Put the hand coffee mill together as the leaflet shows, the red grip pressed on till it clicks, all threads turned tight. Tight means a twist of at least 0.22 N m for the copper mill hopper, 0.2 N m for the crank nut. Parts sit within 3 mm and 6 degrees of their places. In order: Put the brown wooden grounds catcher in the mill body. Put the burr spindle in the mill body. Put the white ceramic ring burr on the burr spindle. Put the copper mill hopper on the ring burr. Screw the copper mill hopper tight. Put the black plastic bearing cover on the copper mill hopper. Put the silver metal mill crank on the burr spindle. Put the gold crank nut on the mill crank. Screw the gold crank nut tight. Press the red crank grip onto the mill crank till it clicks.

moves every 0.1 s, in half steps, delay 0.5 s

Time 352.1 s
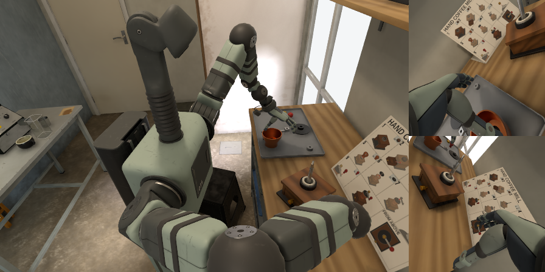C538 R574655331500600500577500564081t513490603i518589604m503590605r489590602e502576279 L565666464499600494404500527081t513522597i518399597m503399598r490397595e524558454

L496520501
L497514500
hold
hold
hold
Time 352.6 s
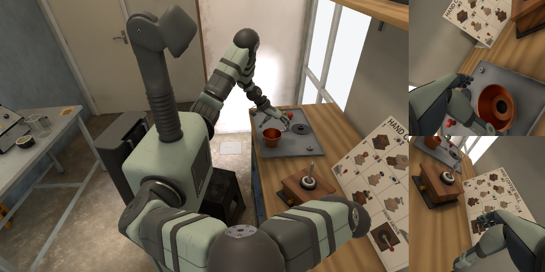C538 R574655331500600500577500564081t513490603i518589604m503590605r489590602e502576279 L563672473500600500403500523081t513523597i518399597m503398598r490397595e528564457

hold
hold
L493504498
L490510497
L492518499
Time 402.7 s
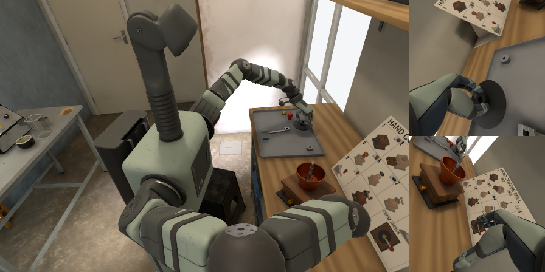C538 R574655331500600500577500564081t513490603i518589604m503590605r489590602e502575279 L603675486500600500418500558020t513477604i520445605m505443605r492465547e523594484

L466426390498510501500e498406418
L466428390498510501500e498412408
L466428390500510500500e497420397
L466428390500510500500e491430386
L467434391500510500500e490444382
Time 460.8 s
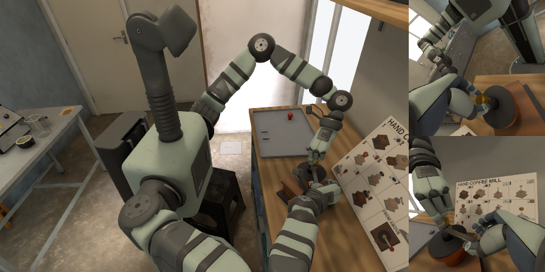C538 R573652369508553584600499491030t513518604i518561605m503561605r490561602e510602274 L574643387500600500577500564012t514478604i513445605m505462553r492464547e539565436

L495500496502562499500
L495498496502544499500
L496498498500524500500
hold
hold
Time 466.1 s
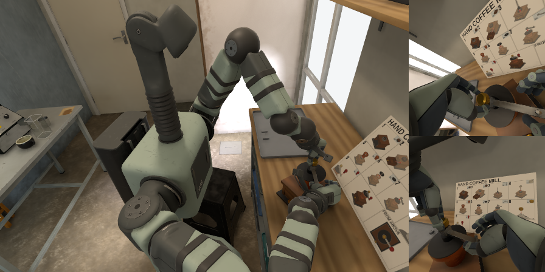C538 R573652369508553585600499491030t513518604i518561605m503561605r490561602e510602274 L574643387500600500424500435014t513480604i512444606m506463562r492466556e517550404

L497500500498600501500r500500498
L497500500498600501500m500500497r500500498e527536641
L497498500500602500500r500500498
Rt499500500 L497498500500602500500
L496498498499602498500
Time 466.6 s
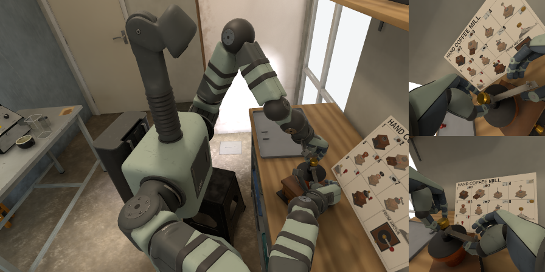C538 R573652369508553585600499491030t513518604i518561605m503561605r490561602e510602274 L574643387500600501400500492012t513479604i513445605m506463559r492466553e517546425

L496498498499602498500i501506499m500499499r500499499
L496498498500602500500
L496498498500602500500
L496498498500602500500
Rt500501500 L494500499500600500500
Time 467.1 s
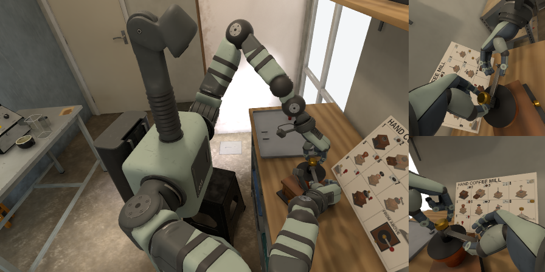C538 R573652369508553584600499491030t513518604i518561605m503561605r490561602e510602274 L575644387499600500434499575012t513479604i513445605m506463556r492466550e523558454

L494500499498600501500
L496498501498602501500
L496498501500602500500
Rt501500500 L496498501501600502500
L494498499501600502500t499496500r500499500
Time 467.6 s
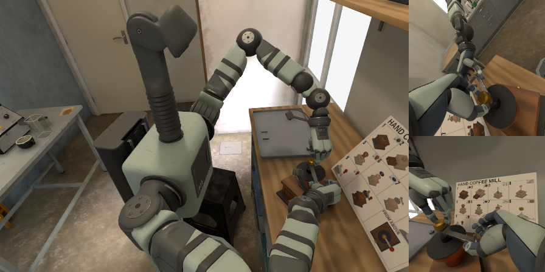C538 R573652369508553584600499491030t512518604i518561605m503561605r490561602e510602274 L575644387500600500522500598012t514479604i513445605m506462555r492465549e533563449

L496500501500598500500
L496498501500590500500
L497498502500578500500t499495499i501507499
L497500502500562500500
L497498502500544500500
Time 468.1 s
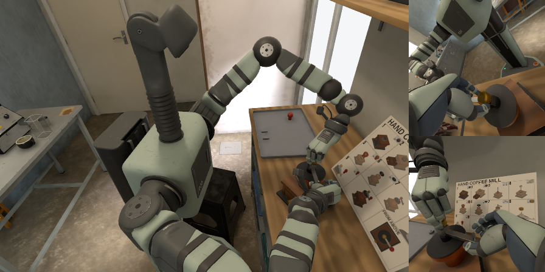C538 R573652369508553584600499491030t513518604i518561605m503561605r490561602e510602274 L575644387500600500592500540012t514479604i513445605m506462555r492465549e542566425

L498498501500522500500
L500500503500506500500
hold
hold
Rt499501500 L498498501
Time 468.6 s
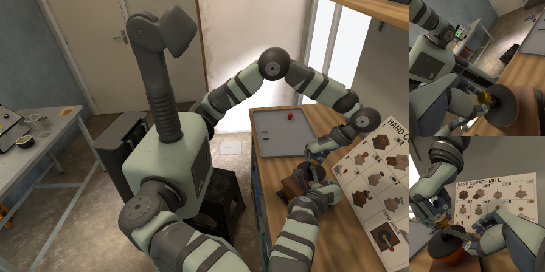C538 R572652369508553585600499491030t513518605i518561605m503561605r490561602e510602274 L574644387500600500595500469012t513478604i513446606m506462555r492464549e539566406

Lt500498500i500502500
Lt500501500i500499500
hold
L498500501500484500500t500501500i500499500
L497500500500466500500t500501500
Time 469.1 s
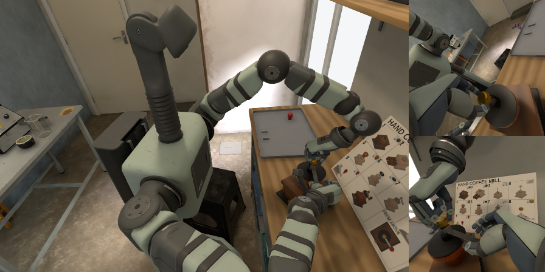C538 R572652369508553585600499491030t513518605i518561605m503561605r490561602e510602274 L574644387500600500593500463012t512478604i513446606m506462555r492464549e539566405

L497500502500446500500t500503500i500497500
L497500502500428500500t500506500i500493499m500500502r500501502
L497498502499414498500m500501503r500501504
L497498502500406497500t501503500m500500505r500501504
L496498501502402499500t501500500i500499500m500500505r500501504
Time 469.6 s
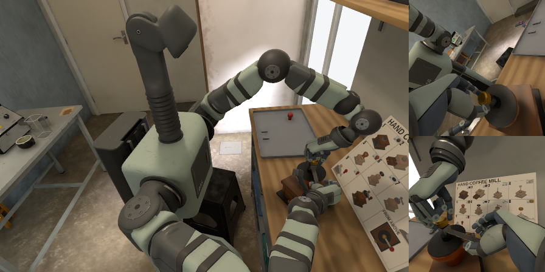C538 R573652369508553585600499491030t512518605i518561605m503561605r490561602e510602274 L574644387500600500597500475014t512480604i512444606m506462555r492464549e540567409

L497498500500400500500m500500504e482498599
L497498500500400500500
L497498500500400500500r500500501
L497498500500400500500
L497498500502400499500m499500501
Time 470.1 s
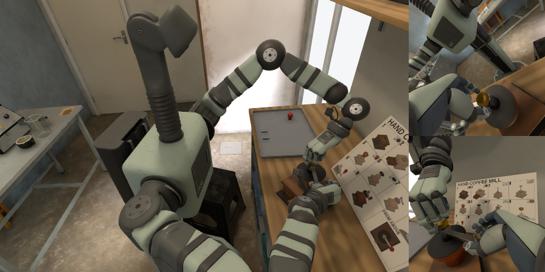C538 R573652369508553584600499491030t512518605i518561605m503561605r490561602e510602274 L574644387501600500590499543022t512485604i512437605m506463559r492466553e541566426

L499498498502400499500
L499498498500400497500
L499500498500400497500
L499498498502400499500e477470477
L499498498502400499500
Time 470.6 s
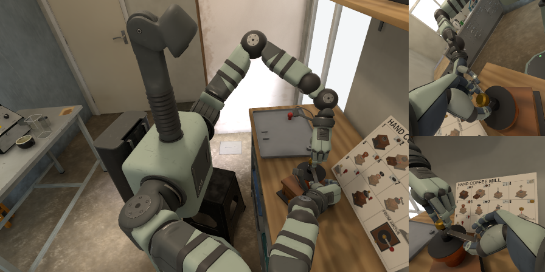C538 R573652369508553584600499491030t512518605i518561605m503561605r490561602e510602274 L574644387499600500509500600021t513484604i512437605m506463562r492466555e530563453

L499498498502400499500
L499498498500400500500
L498498497499398498500
L498498497500398497500
L499498498502400499500
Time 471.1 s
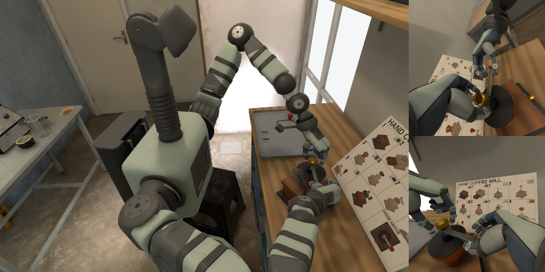C538 R573652369508553584600499491030t512518605i518561605m503561605r490561602e510602274 L574644387500600501432499573021t513484604i513437605m505463562r492466555e523558454

L500498500500408500500
L498500501499420498500
L497500502499438498500
L498500501499456498500
L498498501500476500500
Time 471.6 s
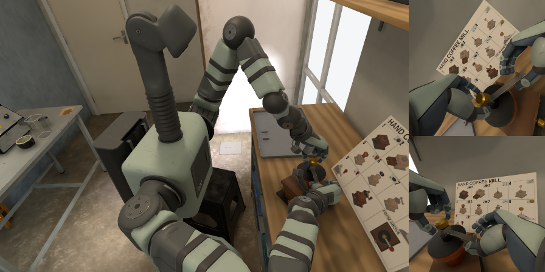C538 R573652369508553584600499491030t512518605i518561605m503561605r490561602e510602274 L574644387500600501401500489021t513484604i513437605m505463562r492466555e518547424

hold
hold
L497500502500500500500
hold
L498500501t500498500i500502500
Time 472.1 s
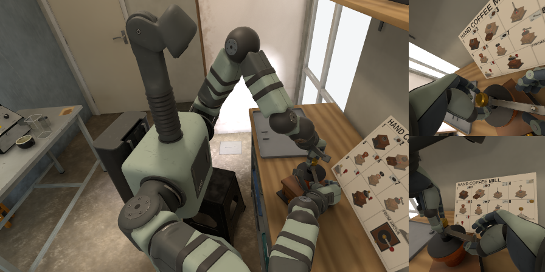C538 R573652369508553585600499491030t512518605i518561605m503561605r490561602e510602274 L574644387500600500424500435021t513484604i513437605m505463562r492466555e518550404

Lt500495500i500505500
Li500505500
Lt500496500i500505500
Lt500496500i500506500
Lt500496500i500503500
L498498501500504500500t500499499i500503499
L498498501500516500500t500494499i501508498m500500499r500500499
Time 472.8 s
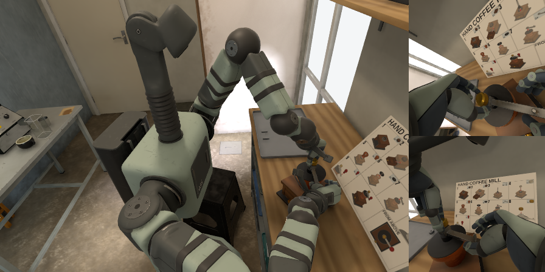C538 R573652369508553585600499491030t512518605i518561605m503561605r490561602e510602274 L574644387500600500425500434016t513481604i513440605m505463562r492466555e518550403

L498500501500532500500t501488497i502513496m500500497r500500497
L497500502500552500500t501486497i502515496e502488549
Rt501500500 L497498502498570501500t500491498i501510498m500500497
L497498502498586501500t500495499i501506499m500500497r500500498
L497500502497596500500t499495499r500500498
L498500501498600501500m500500497r500500498
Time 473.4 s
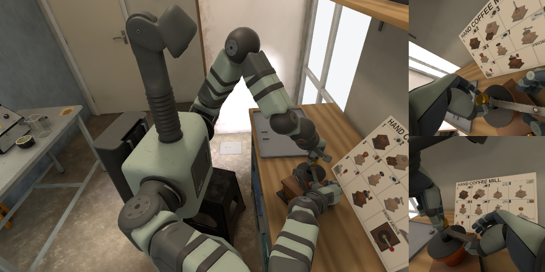C538 R573652369508553585600499491030t512518605i518561605m503561605r490561602e510602274 L574644387500600500421500438013t513479604i513443605m505463562r492466555e518549404

L498500501500600500500t499494498i501507498r500500498
L498500501500602500500t499492498i501508498m500500498r500500498
L498498501500602500500t499491497i501510497m500500498
L498498501500602500500t499490497i501511497m500500498r500499498
Rt499500500 L498498501500602500500t499491498i501509497
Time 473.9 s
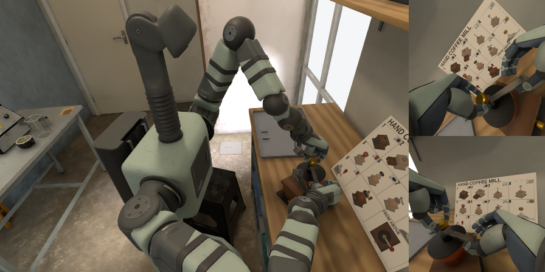C538 R572652369508553585600499491030t513518605i518561605m503561605r490561602e510602274 L574644387500600500401500511012t514478604i513444606m505463557r492466551e519548433

L499498498499602498500t500490498i502511497m500499498
L499498498499602498500t500492498i502509497r499499499
L499498498500602500500t500490497i502510497
L499500498500602500500t499488497i501511497
L498500497500600500500i501512497r500499500
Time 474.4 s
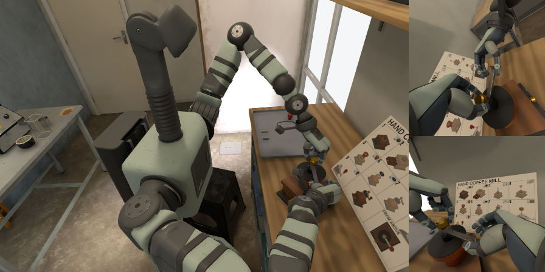C538 R573652369508553584600499491030t513518605i518561605m503561605r490561602e510602274 L574644387500600500449499586011t513477604i513445605m505463554r492466548e525560456

Rt500501500 L498498497500600500500
Rt501501500 L498498497500602500500i502512496
L496500495500602500500
L496500495500600500500
L496498495500600500500
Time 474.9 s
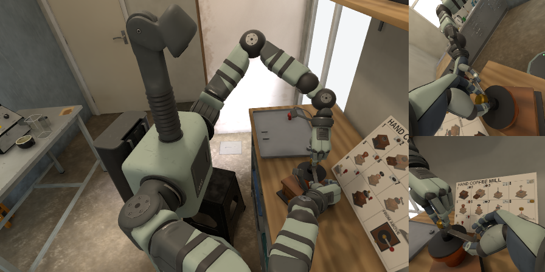C538 R573652369508553584600499491031t512517605i518561605m503561605r490561602e510602274 L574644387500600500540500592011t514477604i513445605m505462552r491464547e536564445

L496498495502592499500
L496500495502580499500
L495498496502562499500
Rt500501499 L495498496502544499500
L495498496502524499500
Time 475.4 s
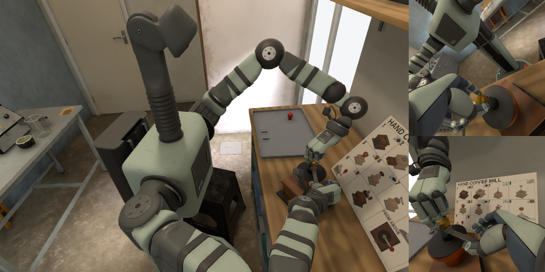C538 R573652369508553584600499491030t513518605i518561605m503561605r490561602e510602274 L574644388500600499597500523011t514477604i514446605m505462552r491464547e542566421

hold
Rt500501500 L496498498500502500500
hold
Lt499490498i500508498
Lt500497499i500503499
